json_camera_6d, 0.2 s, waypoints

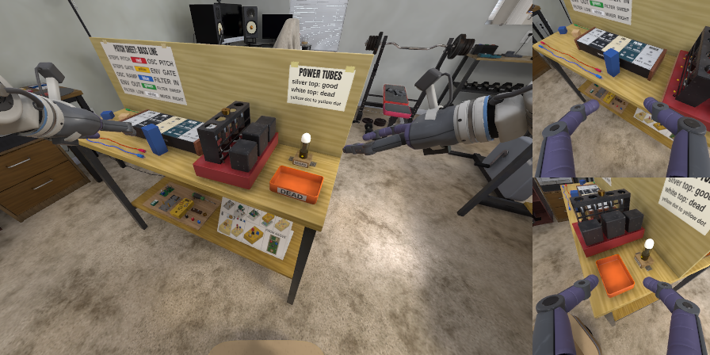R 200 -74 391, -53 2 85, 76 -42 49, 60, tips 0 -39 146, 0 38 147. L -349 -99 417, -14 -8 99, 98 -12 13, 60, tips 0 39 146, 0 -38 147. Base. Head 0 41. Camera 422, 0 -75 -66
{"right": {"position": [0.200, -0.074, 0.391], "rotation": [-0.367, -0.906, -0.213, 0.763, -0.424, 0.488], "gripper": 0.060, "thumb": [0.000, -0.039, 0.146], "index": [0.000, 0.038, 0.147]}, "left": {"position": [-0.349, -0.099, 0.417], "rotation": [-0.104, -0.990, -0.096, 0.985, -0.116, 0.128], "gripper": 0.060, "thumb": [0.000, 0.039, 0.146], "index": [0.000, -0.038, 0.147]}, "base": [0.000, 0.000, 0.000], "head": [-0.001, 0.720]}

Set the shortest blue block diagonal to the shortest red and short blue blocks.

{"right": {"position": [0.201, -0.074, 0.390], "rotation": [-0.367, -0.906, -0.213, 0.763, -0.424, 0.488], "gripper": 0.060, "thumb": [0.000, -0.039, 0.146], "index": [0.000, 0.037, 0.147]}, "left": {"position": [-0.348, -0.100, 0.417], "rotation": [-0.105, -0.990, -0.096, 0.985, -0.117, 0.128], "gripper": 0.060, "thumb": [0.000, 0.038, 0.146], "index": [0.000, -0.038, 0.147]}, "base": [0.001, 0.002, -0.001], "head": [-0.001, 0.720]}
